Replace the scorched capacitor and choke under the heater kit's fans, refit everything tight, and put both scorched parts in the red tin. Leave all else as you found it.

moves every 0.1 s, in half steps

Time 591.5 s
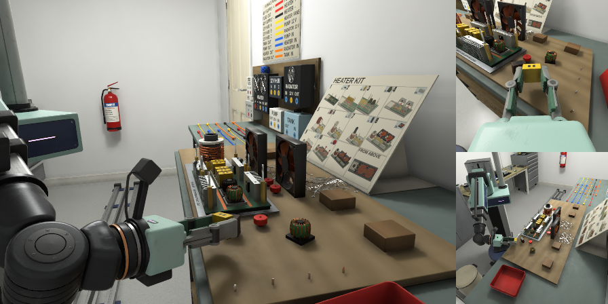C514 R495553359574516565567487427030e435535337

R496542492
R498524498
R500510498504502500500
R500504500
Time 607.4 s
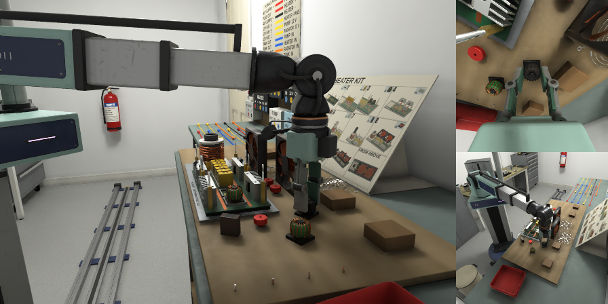C514 R536557390500600500572500570031e512497391

hold
R498502500500500500512
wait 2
R500502500
hold
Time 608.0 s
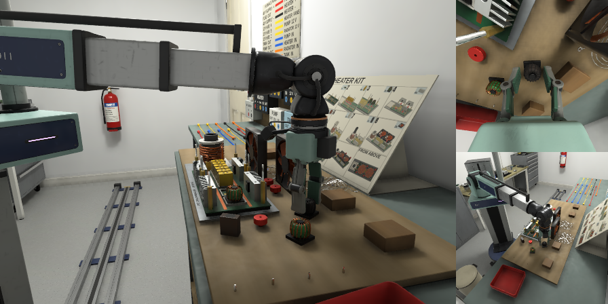C514 R536557390500600500572500570043e511498391

hold
R500494500
R500480500
R500470500500510500500
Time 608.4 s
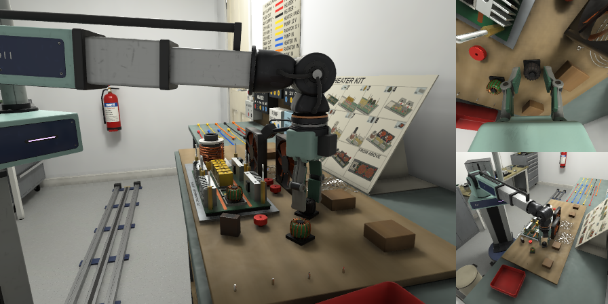C514 R536555390500600500572500569043e511497391

R500468498500526498500
R496468490500554498500
R493470476500584498500
R486474457502608498500
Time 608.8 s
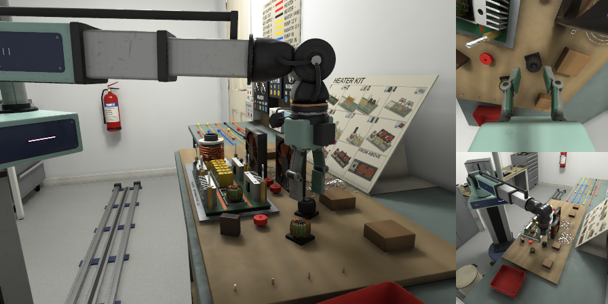C514 R536550388501600500590499544043e511492390

R481480437502622498500
R473486423502628500503
R468494416500630500500
R467498422500626502500
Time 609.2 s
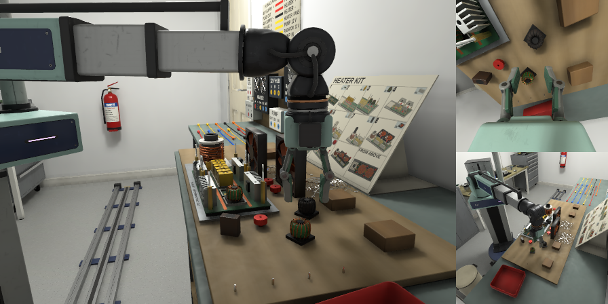C514 R532548377501600500599499484047e507490381

R473500441500620502500
R480500459500606502500
R487500473500586502500
R493500484500560502500
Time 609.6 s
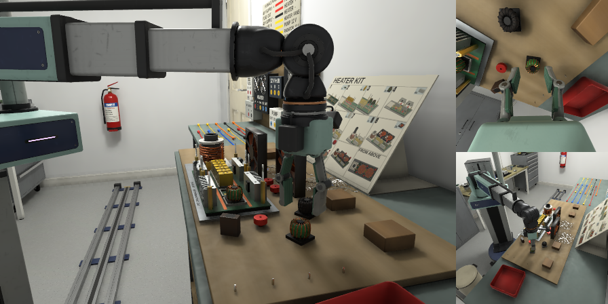C514 R528548369500600500572500431046e504490374

R498500492500536500500
R500500496
hold
hold
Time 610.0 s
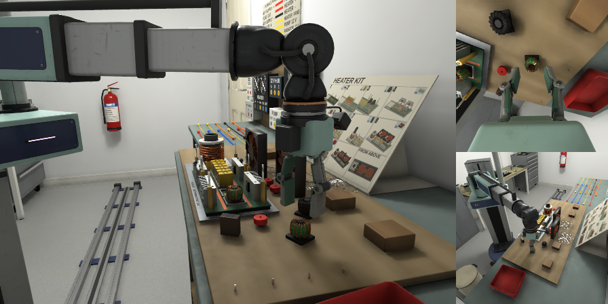C514 R528548368500600500560500420046e504490373

hold
R498514500500502500500
R498528500500504500500
R498542498500506500500
R498546498500506500500
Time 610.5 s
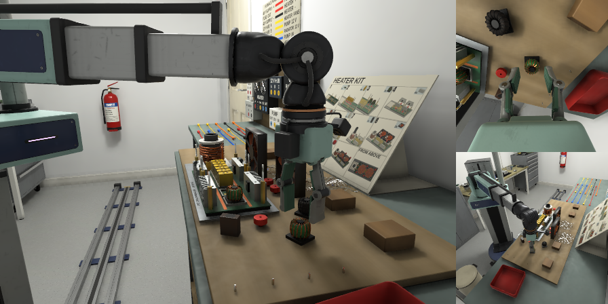C514 R528552368500600500559500419046e503493373

R498536498
R500522500
R500510500
hold
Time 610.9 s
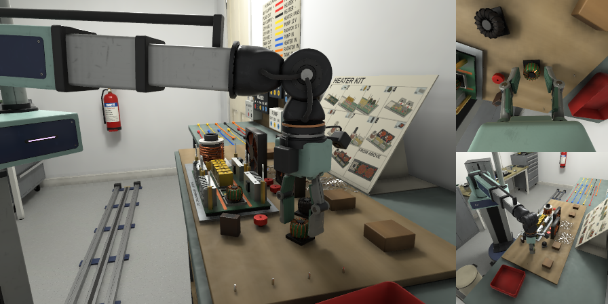C514 R528556368500600500557500418046e503497373

hold
R500500500500500500474
hold
hold
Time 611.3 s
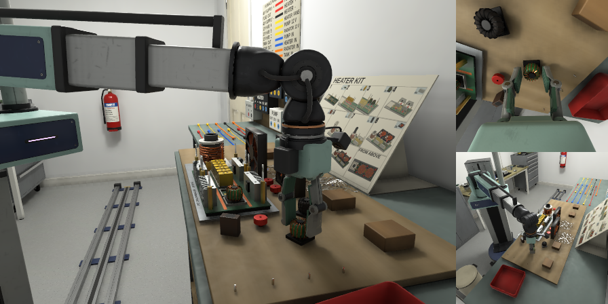C514 R528556368500600500557500418039e503497373

hold
hold
hold
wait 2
R500484500
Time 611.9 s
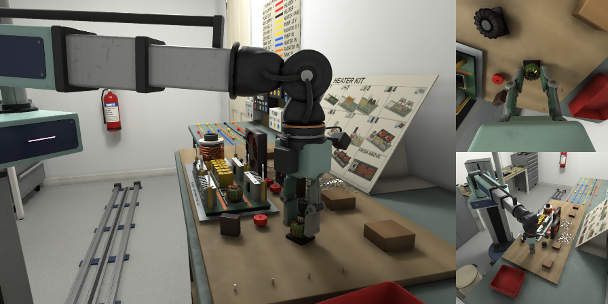C514 R528556368500600500557500418031e503497373

R498464504500496498500
R487432517498484494500
R476408535496468490500
R459396560497450488500
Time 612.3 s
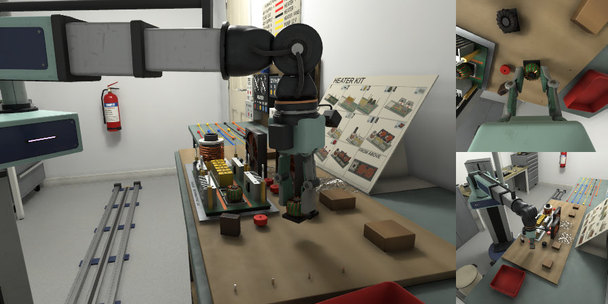C514 R526548370503600499563498422031e500490375

R444396580495436488500
R432406597494424490500
R425418607494418492500
R421434617494414494500
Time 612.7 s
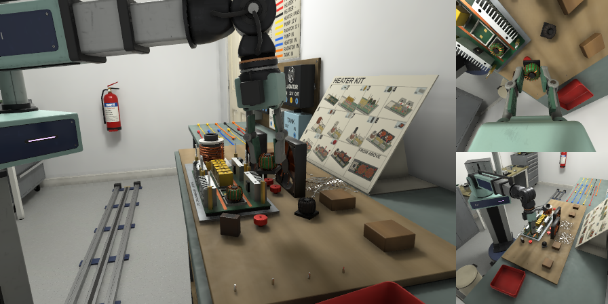C514 R515531386510599499590490457031e487477387

R421450621494414496500
R427474615494420500500
R437498605496428504500
R454534584497442512500
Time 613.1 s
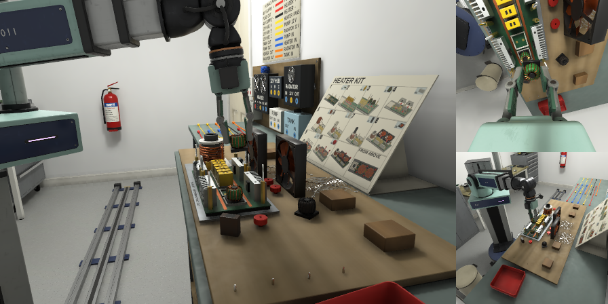C514 R504527404510599500599490500031e474472402

R469562563499456516500
R482578539499470518500
R491578520499482516500
R496572510500490510500
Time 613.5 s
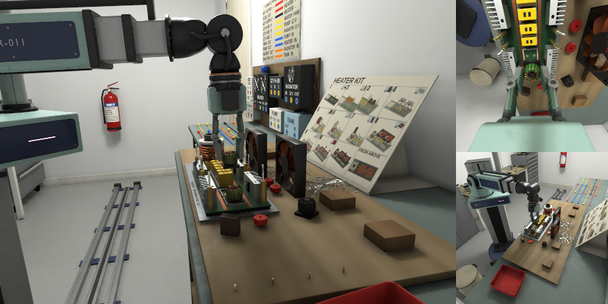C514 R500539411501600500599499517031e474481408

R498564504
R498556500
R498548500
R500536500
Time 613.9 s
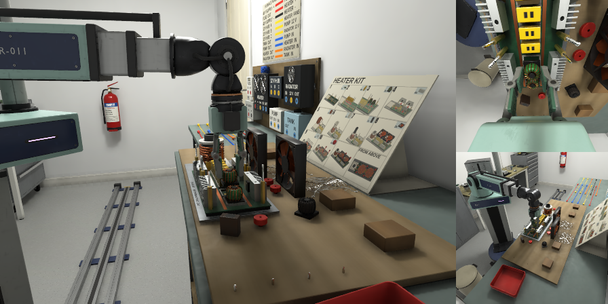C514 R500548411500600500598500518031e475489409

R500520500
hold
hold
hold
R500506500
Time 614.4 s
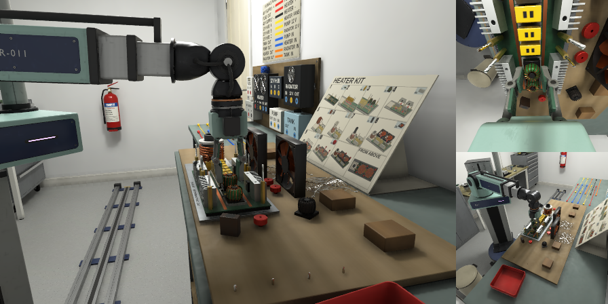C514 R500549411500600500598500518031e475491409

R500512498
R500518498
R500518498
R500514500
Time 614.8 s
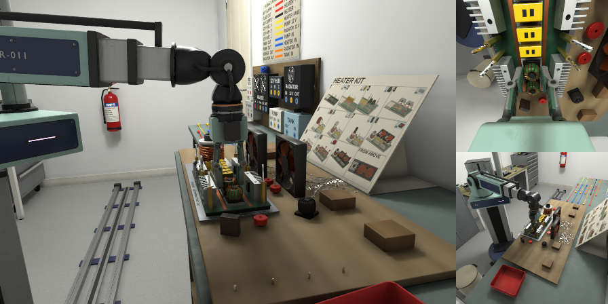C514 R500552411500600500598500518031e475493409

R500508500
R500506500
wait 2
R500512500
R500518500
R500524500
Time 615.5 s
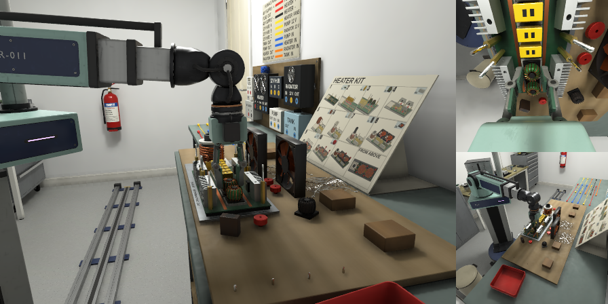C514 R500552411501600500598499518031e475493409

R500530500500500502500
R500530500
R500532500
hold
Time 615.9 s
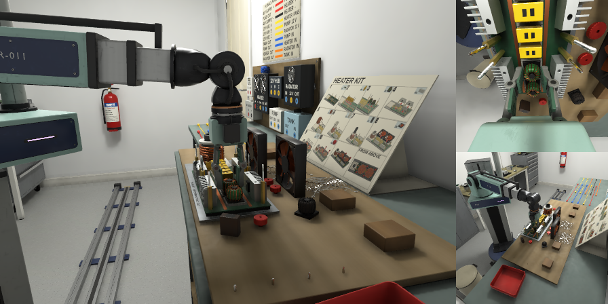C514 R500553411500600500598500518032e476494409

hold
hold
hold
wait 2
R500518500
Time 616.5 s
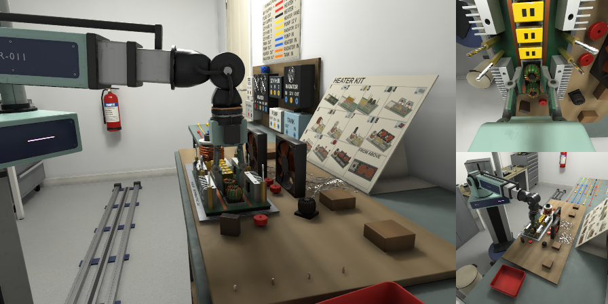C514 R500553411500600500598500518031e476494409

R500512500
R500504500
R500496500
R500494500
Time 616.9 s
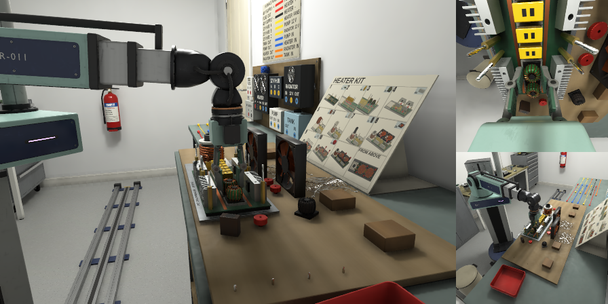C514 R500553411500600500598500518031e475494409

hold
hold
hold
R500500500500500500500
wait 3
R500500500500500500510
R500500500500500500505
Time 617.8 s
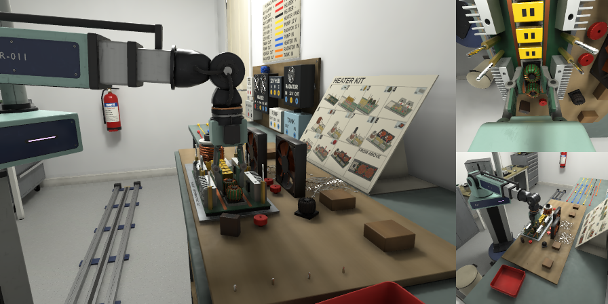C514 R500553411500600500598500518031e475494409

hold
hold
R500494500
R500476500
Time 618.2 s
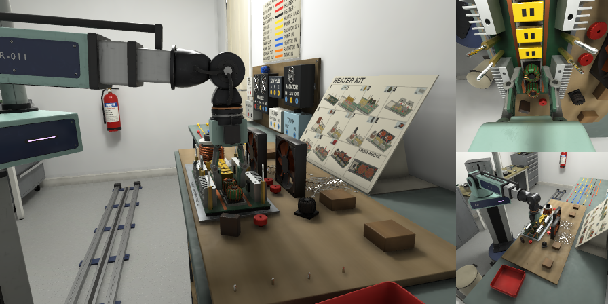C514 R500553411500600500598500518036e475494409

R500460500502504502500
R500450500504514502500
R504446500508534502500
R508448498514566503500
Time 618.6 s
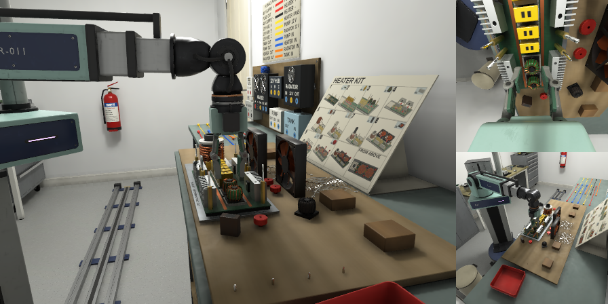C514 R500546411499600502599500511036e476488408

R516448497520596507500
R526450495525618513500
R538452492527628519500
R548456490529630525500
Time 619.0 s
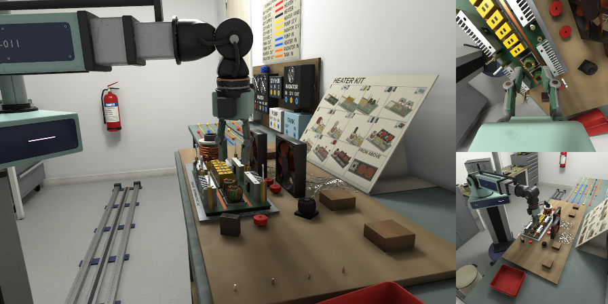C514 R503539410499599513593506463036e480482401

R559458487529630531500
R569462483528630537500
R575468479526628543500
R583472478526626549500
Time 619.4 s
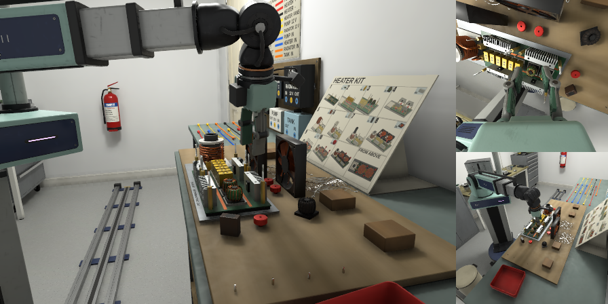C514 R514531408497595532535531411036e491478391

R589478476526622555500
R595484474525620561500
R595492474525618567500
R589500478525614573500
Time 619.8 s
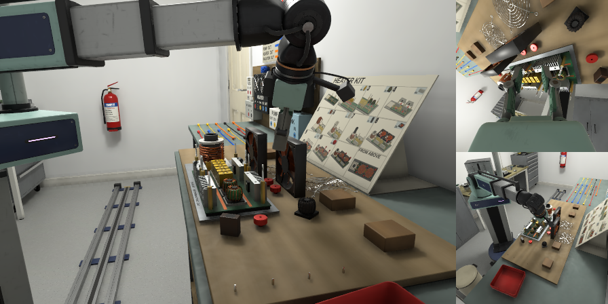C514 R529528404494588548462542418036e507479380

R575508481525608579500
R557516489522600581500
R536518494519588579500
R520518497515570567500
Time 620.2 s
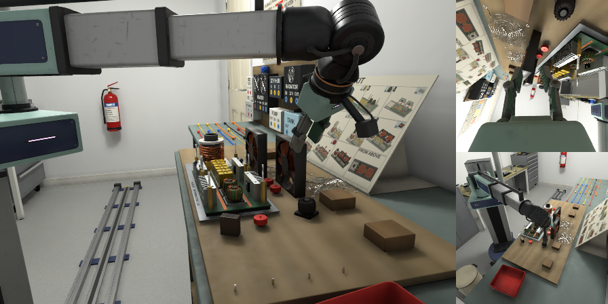C514 R539530402489577563411521459036e520486370

R510512500510550550500
R504508500507530530500
R500506500503516516500
R500502500
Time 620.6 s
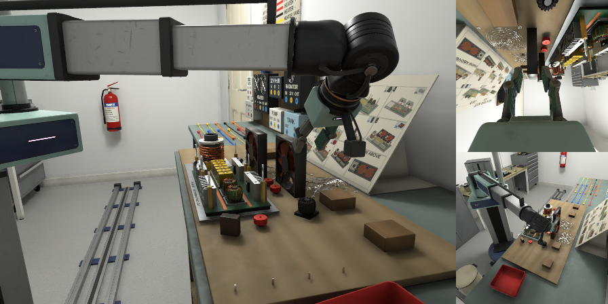C514 R540532402487571569402501481036e523490367

hold
hold
hold
R498508508
R497518516
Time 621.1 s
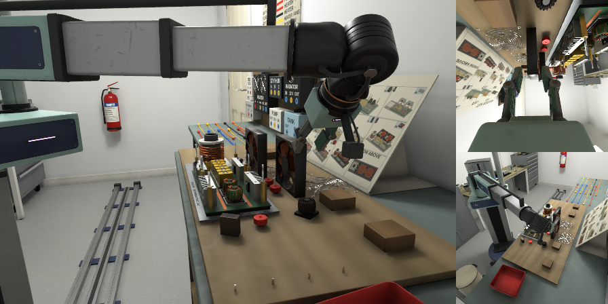C514 R540533402487571569402500482036e523491367

R495528528
R494534534
R492536536
R493534532
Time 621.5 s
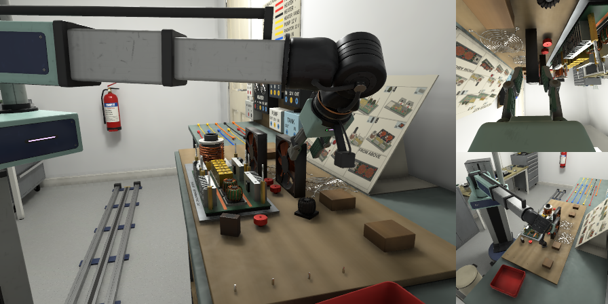C514 R539537407487571569402500482036e522495372

R495524524
hold
hold
R500502502
R500502500500500500476
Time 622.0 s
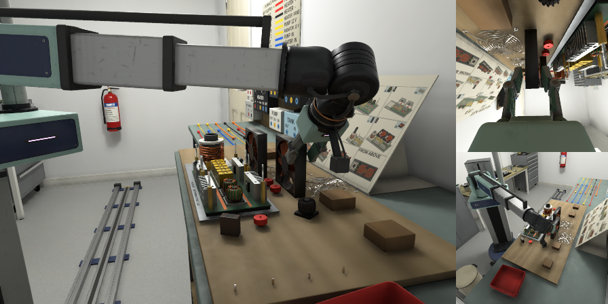C514 R539540410487571569402500482036e521497374

hold
hold
hold
hold
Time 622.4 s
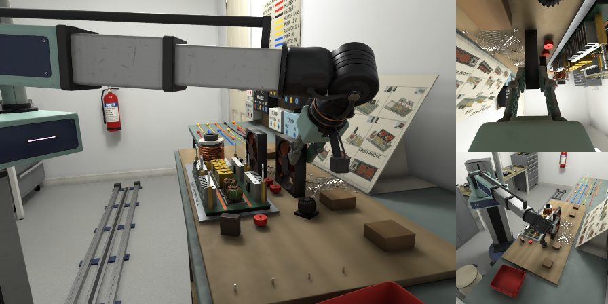C514 R539540410487571569402500482024e521498374

hold
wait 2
R500486500
R498470500502498496500
R490444494511492478500
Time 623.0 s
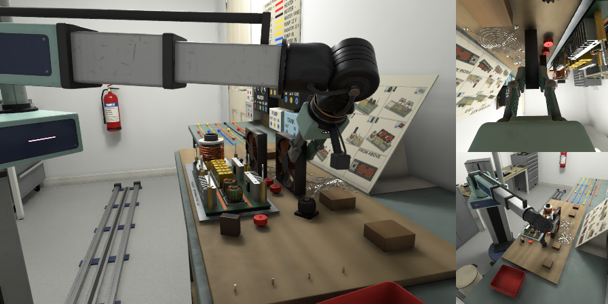C514 R539539410487571569402500482024e521496374

R479424485522486459500
R451414468533482429500
R422414456542478406500
R394424449545480388500
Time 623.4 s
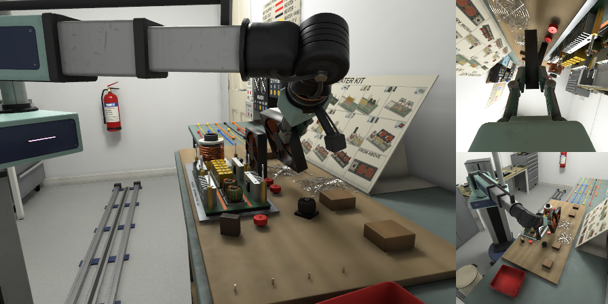C514 R532527406502561579409534475024e507490366

R374438448543486378500
R364460450536498373500
R362482454530510373500
R372510454521522385500
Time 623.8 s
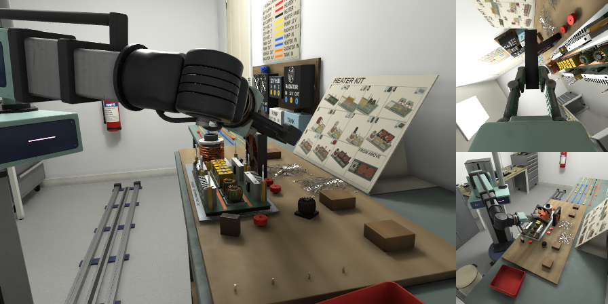C514 R509519396534526590461591489024e471498355

R390536455516530403500
R420562460511532428500
R445578468508528454500
R471578479505518476500
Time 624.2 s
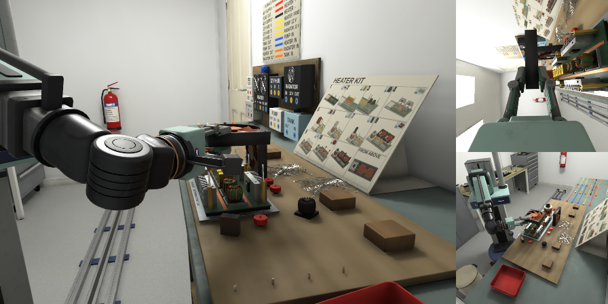C514 R496529390555502584498600499024e446517354

R486566489502510492500
R494544496
R498524500
R498510500
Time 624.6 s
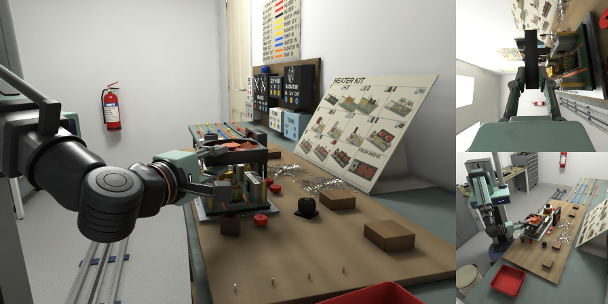C514 R495536389557500582500600500024e443525354

hold
hold
hold
R500500500502500498500
R500502500
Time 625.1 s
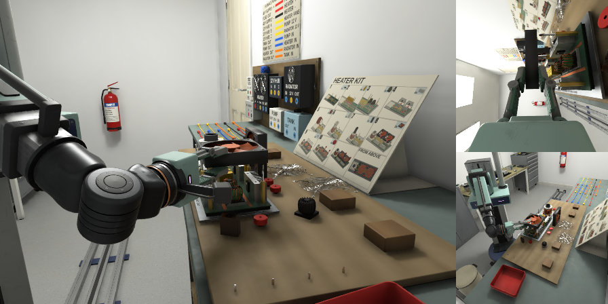C514 R495536389557500582500600500024e443525354

R500504500
R500508500
R500512500
R500514500
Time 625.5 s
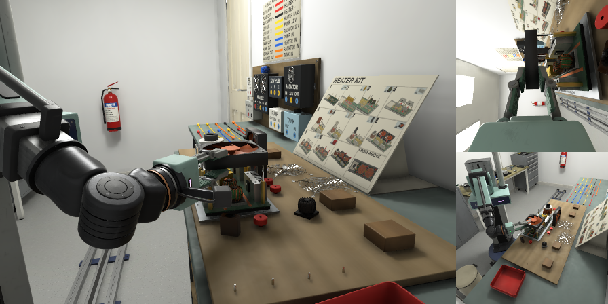C514 R495537389557500582500600500024e443527354

R500514502
R500514500
R500514500
R500516500
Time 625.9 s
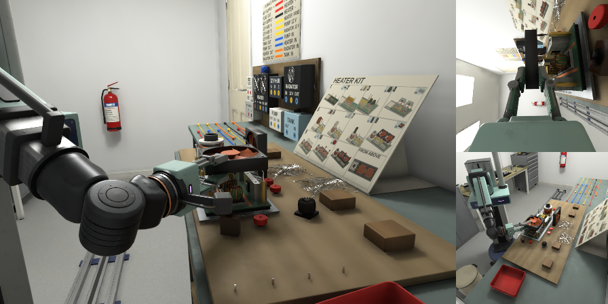C514 R495540389557500582500600500024e443529354

R500516500
R500516500
R500516500
R500514500
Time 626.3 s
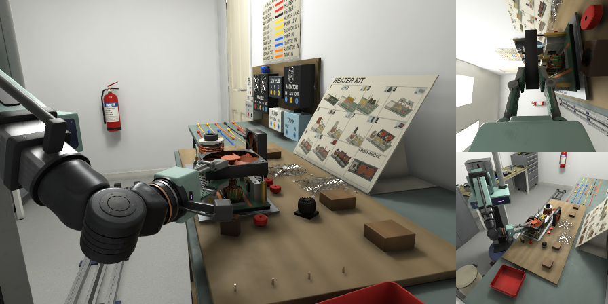C514 R495543389557500582500600500024e443531354

R500514500
R500514500
R500514500
R500512500
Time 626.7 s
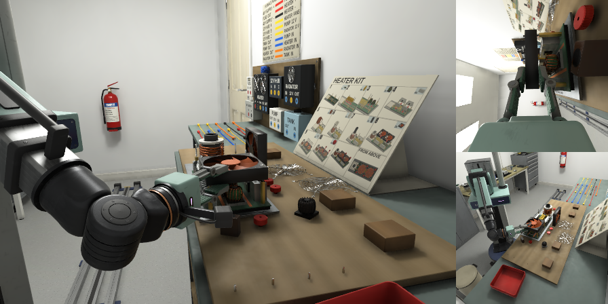C514 R495545389557500582500600500024e444533353

hold
R500504500
hold
hold
R500500500502500500510
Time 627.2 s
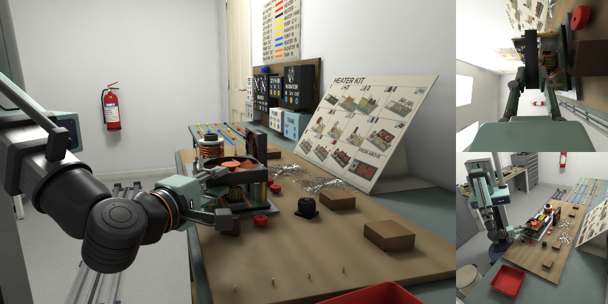C514 R495546389557500582500600500024e444534353

R500500500502500500507
hold
hold
hold
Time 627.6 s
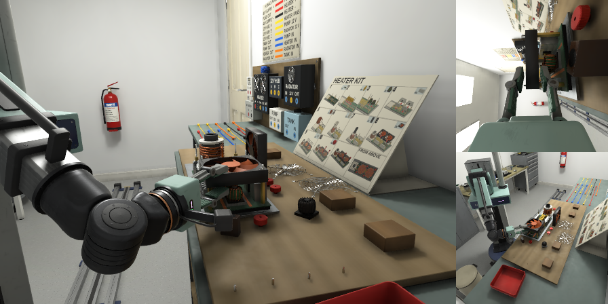C514 R495546389557499582500600501031e444534353

R494500494
R485500481
R474500463496500500500
R462500446492502500500
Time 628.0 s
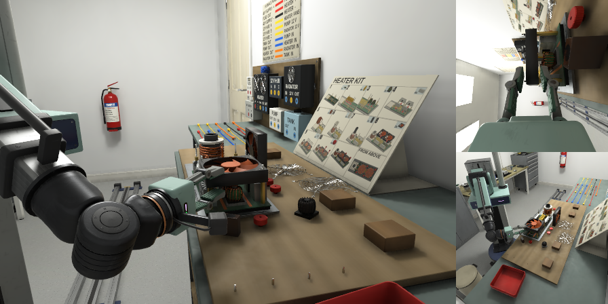C514 R492546386557500582500600500031e442534351

R456490444480496497500
R456478452462490496500
R465458476444476492500
R478442507429462487500
